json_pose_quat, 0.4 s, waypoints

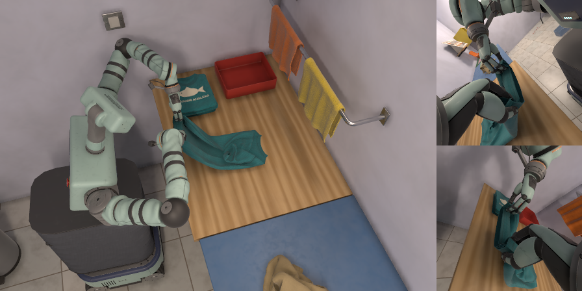R 417 6 991, 0 0 -100, 49 87 0, 4, tips 12 36 102, 19 51 105, 4 53 105. L 428 157 991, 0 0 -100, -18 98 0, 3, tips 14 -35 103, 17 -51 105, 4 -50 105. Base. Camera 375 -900 2265, 12 56 -82, 98 -22 0
{"right": {"position": [0.417, 0.006, 0.991], "rotation": [0.001, 0.252, 0.968, 0.002], "gripper": 0.004, "thumb": [0.012, 0.036, 0.102], "index": [0.019, 0.051, 0.105], "middle": [0.004, 0.053, 0.105]}, "left": {"position": [0.428, 0.157, 0.991], "rotation": [0.000, -0.092, 0.996, 0.001], "gripper": 0.003, "thumb": [0.014, -0.035, 0.103], "index": [0.017, -0.051, 0.105], "middle": [0.004, -0.050, 0.105]}, "base": [0.000, 0.000, 0.000]}

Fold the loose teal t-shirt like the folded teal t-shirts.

{"right": {"position": [0.421, 0.003, 1.010], "rotation": [0.001, 0.282, 0.959, -0.002], "gripper": 0.000, "thumb": [0.015, 0.050, 0.096], "index": [0.017, 0.037, 0.100], "middle": [0.004, 0.046, 0.102]}, "left": {"position": [0.433, 0.159, 1.009], "rotation": [0.000, -0.102, 0.995, 0.003], "gripper": 0.000, "thumb": [0.015, -0.051, 0.096], "index": [0.017, -0.036, 0.099], "middle": [0.004, -0.044, 0.103]}}
